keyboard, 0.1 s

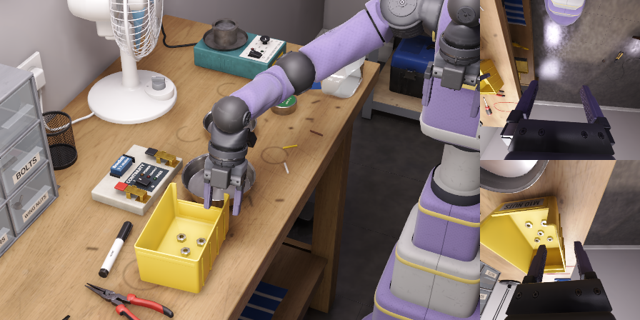R -40 970 1052, -10 97 -24, 95 3 -30, 44. L 337 747 1051, 0 100 0, 91 0 -42, 68. Camera 1072, -1 64 77, 100 1 0

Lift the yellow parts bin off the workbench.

R> f10 s1 x22
